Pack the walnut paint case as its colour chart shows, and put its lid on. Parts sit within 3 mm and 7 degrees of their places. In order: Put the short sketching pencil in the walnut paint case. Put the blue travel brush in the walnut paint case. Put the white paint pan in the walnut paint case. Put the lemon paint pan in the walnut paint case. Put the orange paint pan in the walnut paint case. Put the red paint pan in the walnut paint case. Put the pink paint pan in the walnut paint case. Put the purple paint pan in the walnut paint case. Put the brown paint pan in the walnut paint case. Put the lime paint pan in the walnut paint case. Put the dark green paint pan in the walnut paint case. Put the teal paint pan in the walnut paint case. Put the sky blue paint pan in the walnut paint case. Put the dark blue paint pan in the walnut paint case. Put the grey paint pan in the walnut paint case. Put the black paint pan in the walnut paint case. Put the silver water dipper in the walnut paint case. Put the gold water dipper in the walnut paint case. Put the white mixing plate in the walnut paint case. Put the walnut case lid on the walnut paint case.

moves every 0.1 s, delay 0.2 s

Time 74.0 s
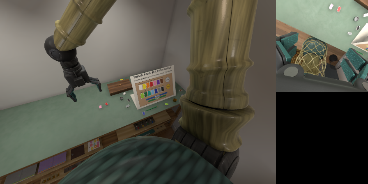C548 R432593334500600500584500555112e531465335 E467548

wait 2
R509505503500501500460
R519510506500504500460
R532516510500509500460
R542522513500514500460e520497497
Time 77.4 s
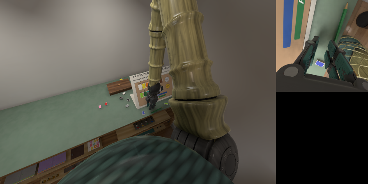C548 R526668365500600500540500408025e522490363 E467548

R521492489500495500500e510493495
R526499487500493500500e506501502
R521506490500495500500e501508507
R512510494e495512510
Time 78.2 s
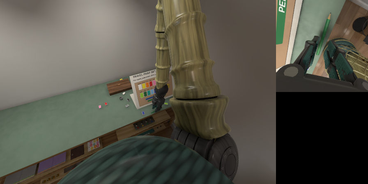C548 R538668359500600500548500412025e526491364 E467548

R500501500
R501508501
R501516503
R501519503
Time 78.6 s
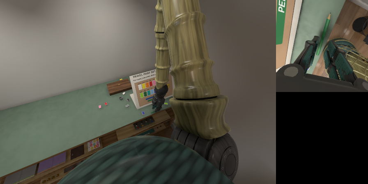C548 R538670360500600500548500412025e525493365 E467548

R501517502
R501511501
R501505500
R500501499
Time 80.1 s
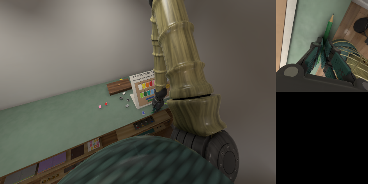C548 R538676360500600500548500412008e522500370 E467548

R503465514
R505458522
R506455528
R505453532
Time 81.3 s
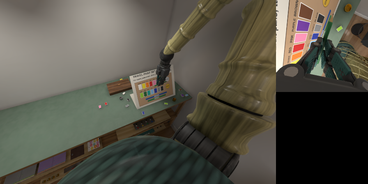C548 R544621396500600500544500410008e579468331 E467548

R502456545500503499500e508501498
R502464548500502500500e503505508
R502472553e500511517
R502489557e496518529
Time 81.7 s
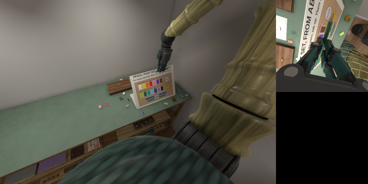C548 R546602415500600500540500408008e583469330 E467548

R503505559e494525539
R504524555e493530544
R505536550e493534545
R506544542e493536542
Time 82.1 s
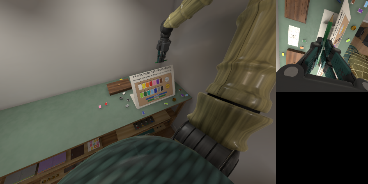C548 R547603439500600499540499408008e582479345 E467548

R508549537e494538539
R509552533e496540537
R509553530e496540534
R510556527e496542533
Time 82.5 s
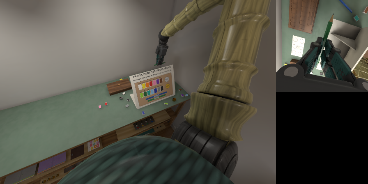C548 R551622455500600499540499408008e579495362 E467548

R510557525e497543530
R510556523e497544528
R510556522e496546526
R509552519e497543522
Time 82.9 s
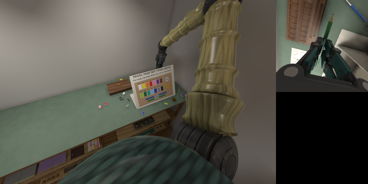C548 R555646466500600499540499408008e578514375 E467548

R508547515e497539518
R505536509e497529513
R502525504e498519508
R501514501
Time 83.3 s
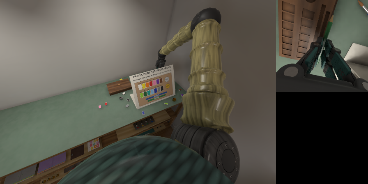C548 R559666473500600499540499408008e576530383 E467548

hold
hold
hold
hold
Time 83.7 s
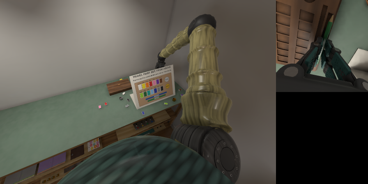C548 R559670474500600500540500408008e576533384 E467548

hold
R499502502
R499504503
R499505502
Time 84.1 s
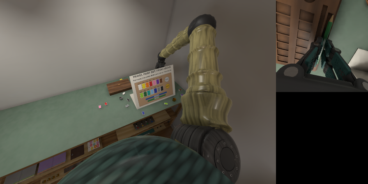C548 R559670474500600500540500408008e576534384 E467548

R500504500
R500502500
hold
R499500499
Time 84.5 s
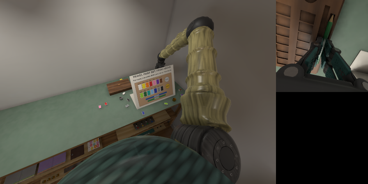C548 R559672475500600500540500408008e575536385 E467548

R499500499
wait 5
R499499499
hold
hold
hold
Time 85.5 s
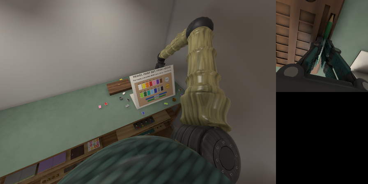C548 R559672475500600500540500408008e575536385 E467548

R500499499500500500510
R500499499500500500507
hold
hold
R499496500
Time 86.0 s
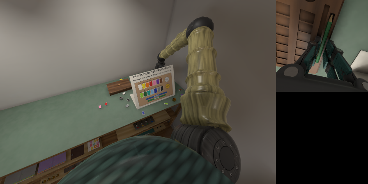C548 R559672475500600500540500408016e575536385 E467548

R499491500
R508487496500495500510
R524485490500487500500
R537488485500478500500
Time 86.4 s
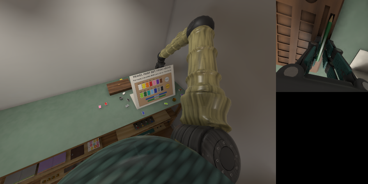C548 R560669474500600500542500409020e577533384 E467548

R541493484500469500500e548500482
R541499483500464500500
R538500481500462500500
R535499477500462500500
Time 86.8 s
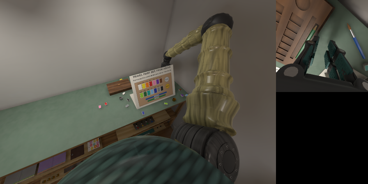C548 R577666468500600500576500435026e596532376 E467548

R532498472500461500500e545504475
R527500466500464500500e543503473
R522502461500468499500e539502473
R515506465499477499500
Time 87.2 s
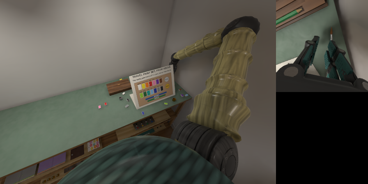C548 R590667456499600501599501485026e613533364 E467548

R507510477499490499500
R502510488
R498504494500500499500
hold
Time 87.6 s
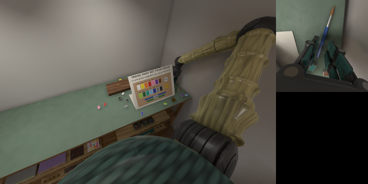C548 R592672444500600500600500506026e616531356 E467548

hold
hold
hold
R497499499
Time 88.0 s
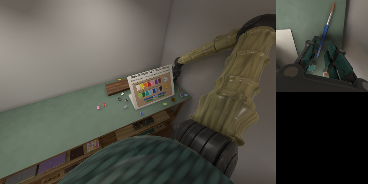C548 R591672443500600500600500506026e614529355 E467548

R496499499
hold
hold
hold
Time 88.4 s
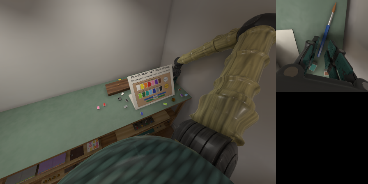C548 R591671443500600500600500506026e615529356 E467548

R499501500
R499501500
R499504500
R500509500
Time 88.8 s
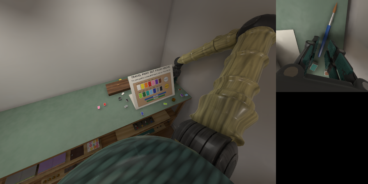C548 R592671444500600500600500506026e616530357 E467548

R501513501
R501513501
R501510501e507521503
R501506500
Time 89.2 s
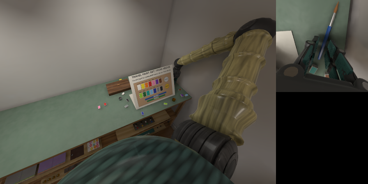C548 R593675445500600500600500506026e618534360 E467548

hold
hold
R499500499500500500474
hold
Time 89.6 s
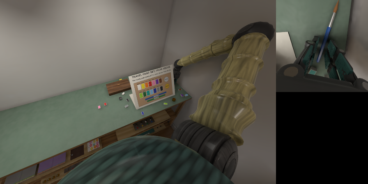C548 R594677446500600500600500506026e619536360 E467548

hold
hold
hold
hold
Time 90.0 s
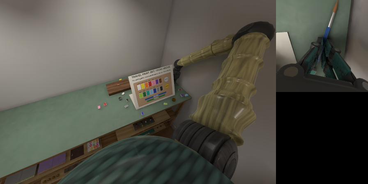C548 R593677445500600500600500506008e618536359 E467548

hold
hold
hold
R499500498
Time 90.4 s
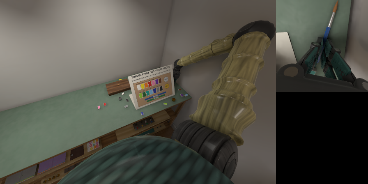C548 R592677444500600500600500506008e617535359 E467548

hold
hold
hold
R499495499
R499489501500501500500
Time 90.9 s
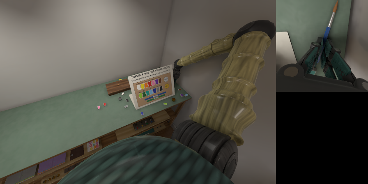C548 R592677444500600500600500506008e617535358 E467548

R494482510500505499500
R488480520500512498500e489506511
R479483528500521496500e479510520
R472489530499528496500
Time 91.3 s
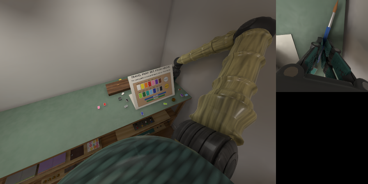C548 R590670449501600500600499497008e613531360 E467548

R466491525499531495500
R461492517499532495500
R459493511499533496500e456506525
R460494510498533496500e461513523
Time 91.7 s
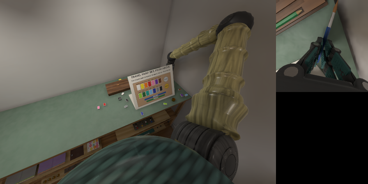C548 R576666459507600496588492454008e592528370 E467548

R461497516497533496500
R461500524496532497500
R465505526497526499500
R471508523498519499500
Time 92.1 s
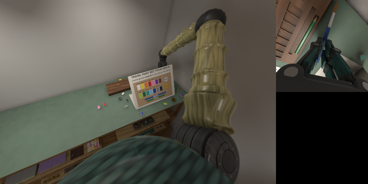C548 R561664468509599487555484418008e574531381 E467548

R483512517500511500500
R493516512
R501513506500500501500
hold
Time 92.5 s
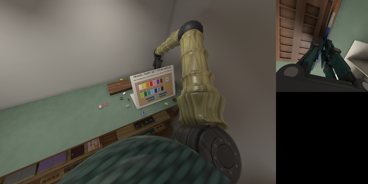C548 R554668477507598484539482410008e566542389 E467548

R498497498
hold
hold
hold
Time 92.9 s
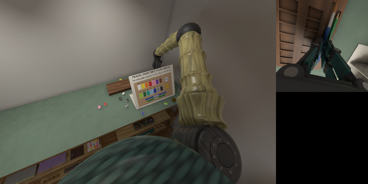C548 R552670476507598484540483410008e563541388 E467548

hold
R500499499
hold
hold
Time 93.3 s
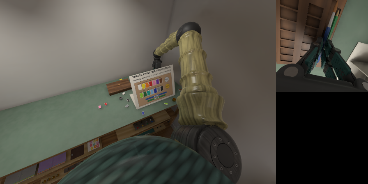C548 R553668477507598484540482410008e565541389 E467548

hold
hold
R499501499e505503499
R499503498e504506501
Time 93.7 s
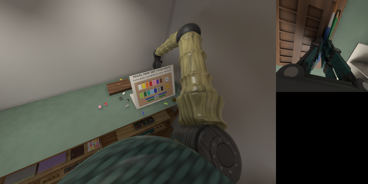C548 R554669477507598484540482410008e565542389 E467548

R499505499e502506500
R499504500e499505501
R500504500
hold
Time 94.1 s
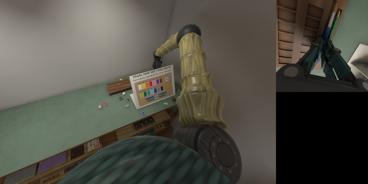C548 R554671477507598484540482410008e567544390 E467548

hold
hold
hold
hold
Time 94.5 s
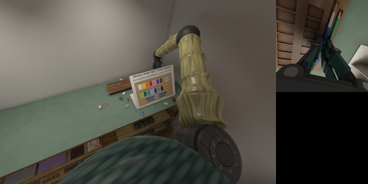C548 R554672478507598484540482410008e566545390 E467548

R500500499
R501501500
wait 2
R501500500500500500510
R501500500500500500507
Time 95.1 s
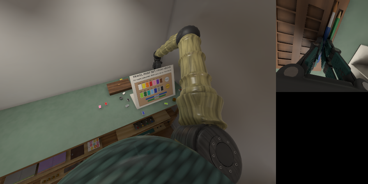C548 R555672478507598484540483410008e566545390 E467548

hold
hold
hold
R500496499
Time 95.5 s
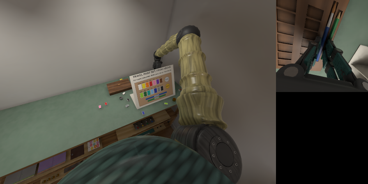C548 R555671478507598484540483410015e567545390 E467548

R499490499500501500529
R491480493501502500500
R480473484501504500500
R466478473502508499500
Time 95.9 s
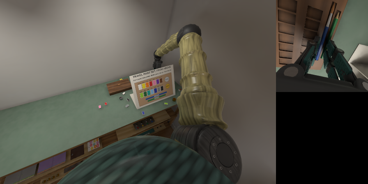C548 R553668476507599484538483409040e567541388 E467548

R455490465502511499500e486466490
R449496461502513499500e480470492
R450498460503515499500e473471492
R451499460503516499500e466472491
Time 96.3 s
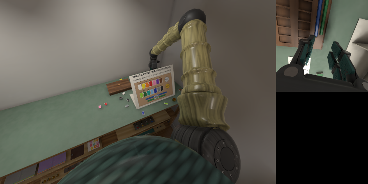C548 R536662463506599487524486404044e560525384 E467548

R452500460503517499500e461473490
R450500461503518498500e457475489
R450499461503517498500
R450498460502517498500
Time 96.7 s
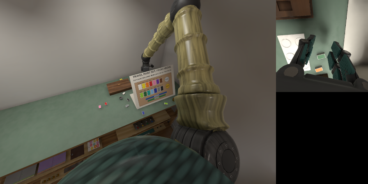C548 R515662446505599491499491400044e543513380 E467548

R450499460502517498500
R451500461502516498500e446484482
R451500461502516497500e447487480
R451499461502515497500e447489478
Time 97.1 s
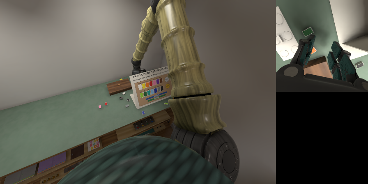C548 R494662430506600494474496404044e520505373 E467548

R452500461502513498500
R457505466501510499500
R465512472500508499500
R478518482500505499500e464511489
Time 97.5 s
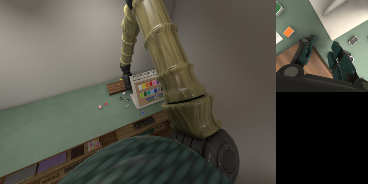C548 R474663414509600495455500410044e498502364 E467548

R489519491e476513496
R496511497
hold
R501500500
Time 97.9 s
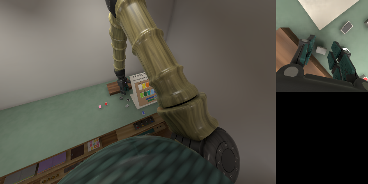C548 R467670409510599495451500413044e487506361 E467548

hold
hold
hold
hold
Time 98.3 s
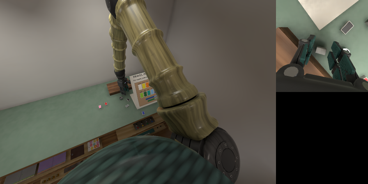C548 R467670409509599495452500413044e487506361 E467548

R501500500
hold
R500500500
hold
hold
